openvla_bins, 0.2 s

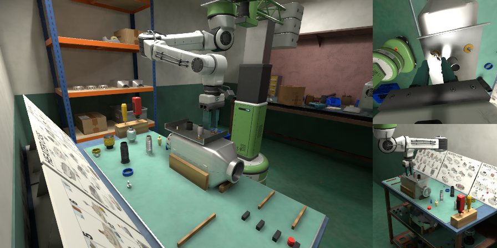R 95 6 698, -2 95 30, -74 19 -65, 32. Base. Camera 407, 2 -95 -30

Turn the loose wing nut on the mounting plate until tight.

132 126 132 128 128 128 87 128 128 128
